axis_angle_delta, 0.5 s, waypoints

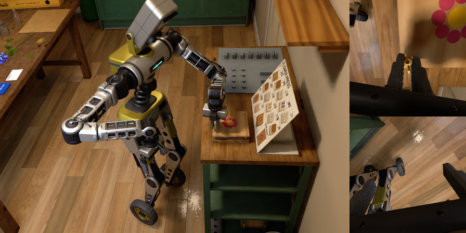R 300 -340 124, 0 0 -100, 0 -100 0, 110. L 413 12 91, 0 0 -100, 97 24 0, 13. Base. Camera 970 -1070 1253, -44 60 -67, 84 53 -8

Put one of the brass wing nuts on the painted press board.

left position: 0.7 -0.9 -0.3; rotation: 0.03 0.02 -1.00 2.7; gripper: 0.0
base: 0.0 0.0 0.0
